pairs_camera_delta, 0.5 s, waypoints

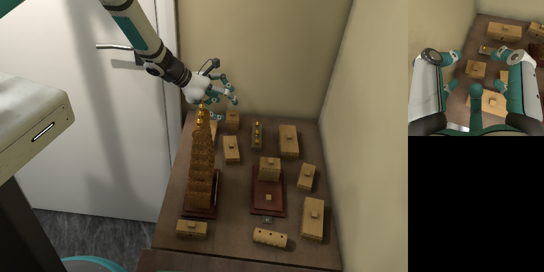R 55 -100 1081, 73 44 52, -48 88 -7, 67, tips 0 -57 146, 54 -18 147, 28 38 146, 12 -17 93, -45 -15 147. Base. Camera 753, 0 -74 -67

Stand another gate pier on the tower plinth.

position x=+43 y=+32 z=+36 rotation rx=-0.1 ry=+0.3 rz=-0.3 grip=-1 thumb thumb_x=+0 thumb_y=-1 thumb_z=+1 index index_x=+0 index_y=+0 index_z=+0 middle middle_x=+0 middle_y=+0 middle_z=+0 ring ring_x=+0 ring_y=+0 ring_z=+0 little little_x=+0 little_y=+0 little_z=+0 | base forward=+0 left=+0 turn_left=+0.0
